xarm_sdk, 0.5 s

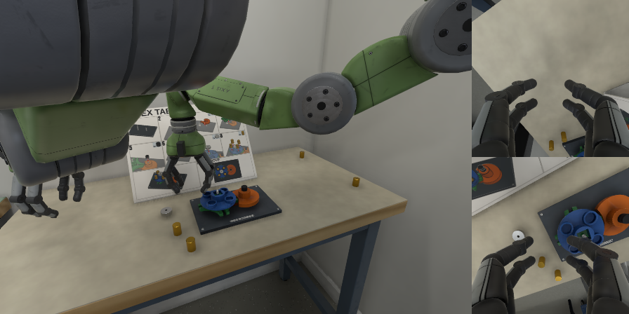R 471 36 904, 0 -1 -100, -60 -80 1, 53, tips 19 -34 147, 18 34 147, -18 34 147, -18 -34 147. L 542 322 923, 0 0 -100, 74 -67 0, 43, tips 18 30 146, 18 -30 146, -18 -30 146, -18 30 146. Base. Camera -24 217 1183, 78 -51 -37, -56 -83 -3
right.set_servo_cartesian([470.7, 36.3, 903.9, 179.7, -0.2, -36.7])
right.set_gripper_position(355)
right.move_thumb(18.8, -34.3, 147.2)
right.move_index(18.4, 34.3, 147.1)
right.move_middle(-18.4, 34.3, 147.0)
right.move_ring(-18.4, -34.3, 146.7)
left.set_servo_cartesian([541.7, 321.5, 922.9, 179.9, 0.0, 47.8])
left.set_gripper_position(291)
left.move_thumb(18.4, 29.6, 146.3)
left.move_index(18.4, -29.5, 146.4)
left.move_middle(-18.4, -29.5, 146.4)
left.move_ring(-18.4, 29.6, 146.4)
base.move(0.0, 0.0, 0.0)

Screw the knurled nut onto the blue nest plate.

right.set_servo_cartesian([502.1, 105.8, 865.5, 180.3, 0.1, -13.5])
right.set_gripper_position(351)
right.move_thumb(18.8, -34.1, 147.2)
right.move_index(18.4, 34.6, 147.0)
right.move_middle(-18.4, 34.0, 146.9)
right.move_ring(-18.4, -34.3, 146.8)
left.set_servo_cartesian([542.4, 322.5, 922.0, 180.0, 0.1, 47.8])
left.set_gripper_position(296)
left.move_index(18.4, -29.8, 147.0)
left.move_middle(-18.4, -29.8, 147.0)
left.move_ring(-18.4, 29.9, 147.0)
base.move(0.2, 0.0, 0.0)
